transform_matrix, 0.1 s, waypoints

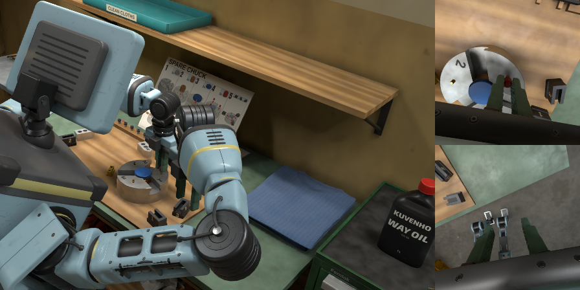R 390 -224 232, 0 0 -100, 1 -100 0, 45. L 531 89 99, 0 0 -100, 17 -99 0, 13. Base. Camera -166 -898 893, 59 63 -50, 77 -63 11
right matrix: 1.000 0.010 -0.002 0.390 0.010 -1.000 -0.005 -0.224 -0.002 0.005 -1.000 0.232; gripper: 0.045
left matrix: 0.985 0.170 0.001 0.531 0.170 -0.985 -0.001 0.089 0.000 0.001 -1.000 0.099; gripper: 0.013
base: 0.000 0.000 0.000

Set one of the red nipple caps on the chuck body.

right matrix: 1.000 0.000 0.001 0.390 0.000 -1.000 0.000 -0.224 0.001 0.000 -1.000 0.231
left matrix: 0.984 0.177 0.006 0.531 0.177 -0.984 -0.001 0.089 0.006 0.002 -1.000 0.090; gripper: 0.000
